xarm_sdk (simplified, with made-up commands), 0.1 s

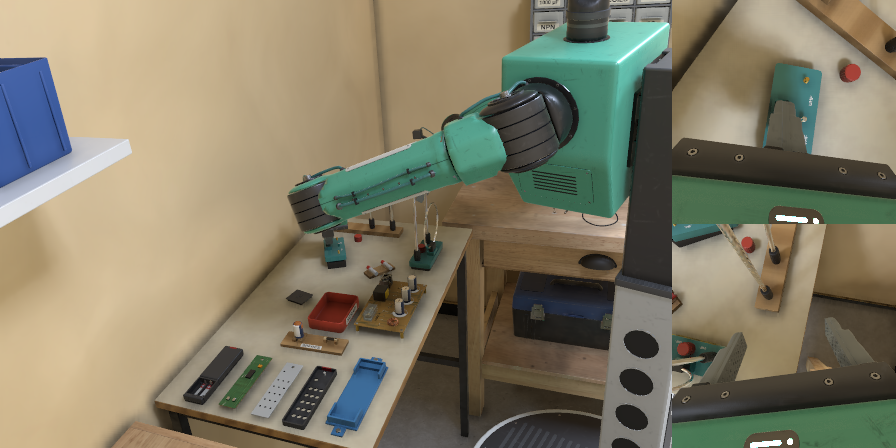R 572 -213 121, 44 32 -84, 58 -81 0, 88. L 713 44 52, 32 -36 -88, -75 -66 0, 0. Base. Camera -338 1208 887, 59 -67 -45, -78 -61 -11
right.set_servo_cartesian([571.5, -213.3, 121.1, -179.9, -33.3, 35.7])
right.set_gripper_position(676)
left.set_servo_cartesian([712.8, 44.3, 52.5, 179.9, -28.9, -48.4])
left.set_gripper_position(0)
base.move(0.0, 0.0, 0.0)

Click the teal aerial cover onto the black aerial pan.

right.set_servo_cartesian([569.6, -213.6, 122.7, -180.0, -33.3, 35.7])
left.set_servo_cartesian([710.9, 44.5, 50.4, 179.8, -28.5, -48.4])
base.move(-0.1, 0.1, 0.0)
